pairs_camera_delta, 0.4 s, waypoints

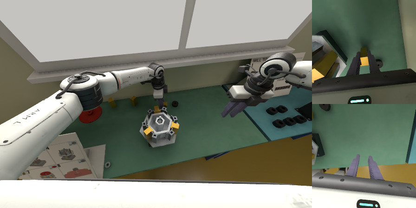R 351 50 505, 0 62 79, 100 1 -1, 31. L 42 7 680, 17 62 77, 10 -78 61, 24. Base. Head 1 52. Camera 605, 0 -62 -79

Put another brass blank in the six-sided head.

R: position x=+0 y=+0 z=-1 rotation rx=+0.1 ry=+0.0 rz=+0.0 | L: position x=+18 y=-28 z=-100 rotation rx=+0.8 ry=-15.1 rz=-20.4 grip=-24 | base forward=+0 left=+0 turn_left=+0.0
